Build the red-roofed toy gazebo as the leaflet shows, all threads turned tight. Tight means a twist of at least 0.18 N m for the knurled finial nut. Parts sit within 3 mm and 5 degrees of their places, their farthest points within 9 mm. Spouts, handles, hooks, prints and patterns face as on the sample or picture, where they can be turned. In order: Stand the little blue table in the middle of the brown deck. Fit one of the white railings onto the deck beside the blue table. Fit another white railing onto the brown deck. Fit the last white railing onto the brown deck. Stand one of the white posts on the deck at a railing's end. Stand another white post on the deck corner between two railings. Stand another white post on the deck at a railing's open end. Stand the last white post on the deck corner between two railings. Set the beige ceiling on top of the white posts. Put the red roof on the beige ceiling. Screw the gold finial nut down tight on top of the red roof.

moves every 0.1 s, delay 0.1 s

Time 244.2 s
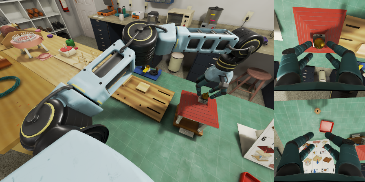C548 R619565225500600500416500555026t519478631i519521631m481522631r481479631e600537156 L574586327500600500407500536035t519525631i519474631m481475631r481525631e497531323

Lt500495500m500505500r500495500
Lt500495500i500505500m500505500r500494500
Lt500495500i500505500m500505500r500495500
Lt500495500m500505500r500495500
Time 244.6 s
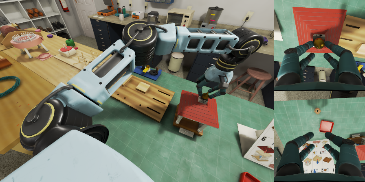C548 R619565225500600500416500555026t519478631i519521631m481522631r481479631e600537156 L574586328500600500407500536023t519519631i519479631m481481631r481519631e497531323

Lt500500499i500499500m500505500r500495500
Lm500505500r500495500
Lm500505500r500495500
Lt500499500i500502500m500501500r500499500
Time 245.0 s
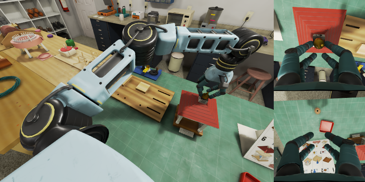C548 R619565225500600500416500555026t519478631i519521631m481522631r481479631e600537156 L574586328500600500407500536024t519519631i519479631m481486631r481513631e497531323

Lt500491498i500514496m500511495r500489495
Lt500483494i500526489m500521488r500478488
Lt500479490i500532483m500527483r500472482
Li500531484m500522486r500478486
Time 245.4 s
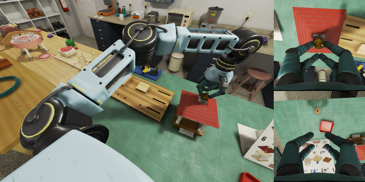C548 R619565225500600500416500555026t519478631i519521631m481522631r481479631e600537156 L574586327500600500407500536019t519517631i519481631m481494628r481505628e497531323

L498499499t500479491i500532484m500522487
Lr500478487
hold
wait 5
L500499498500510500500
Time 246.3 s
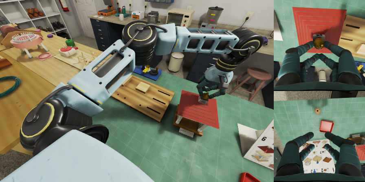C548 R619565225500600500416500555026t519478631i519521631m481522631r481479631e600537155 L574586327500600500407500536019t519516630i519482631m481495628r481505628e497531323

L501499497500521500500
L503499496500535500500
L504499495500545500500
L504499494500552500500
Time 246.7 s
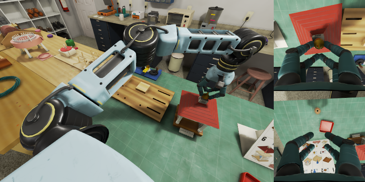C548 R619565225500600500416500555026t519478631i519521631m481522631r481479631e600537155 L575586327500600500420500560019t519516630i519482631m481495628r481505628e497531322

L504499493500554500500
L502500492500555500500
L501500491500555500500
L499500491500555500500
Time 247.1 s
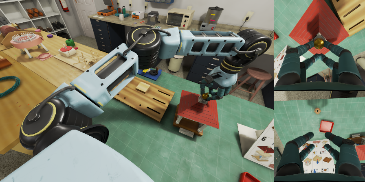C548 R619565225500600500416500555026t519478631i519521631m481522631r481479631e600537155 L577586324500600500471500596019t519516630i519482631m481495628r481505628e499533321

L498500491500555500500
L497500491500554500500
L496500492500554500500
L494500492500554500500
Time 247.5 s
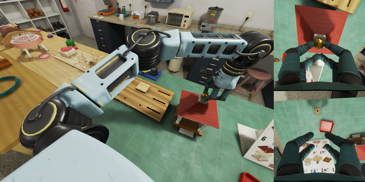C548 R619565225500600500416500555026t519478631i519521631m481522631r481479631e600537156 L577587321500600500535500594019t519516630i519482631m481495628r481505628e500534321

L493500493500555500500
L492500494499555500500
L491500495499555500500
L490501496500555500500
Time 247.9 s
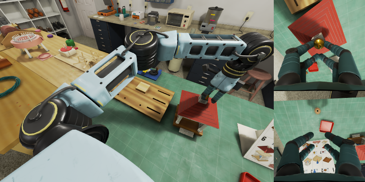C548 R619565225500600500416500555026t519478631i519521631m481522631r481479631e600537156 L575587319500600500585500553019t519516630i519481631m481495628r481505628e498535323

L490501498500555499500
L490501499500555500500
L490501500500554500500
L490501502500554500500
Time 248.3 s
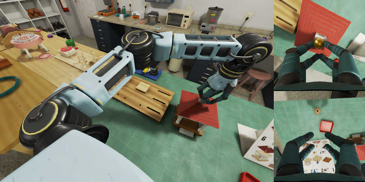C548 R619565225500600500416500555026t519478631i519521631m481522631r481479631e600537156 L572587318500600500600500490019t519516630i519481631m481495628r481505628e496536325

L491501503499553500500
L492501504499547500500e495501504
L493501504499539500500
L495501503500532500500
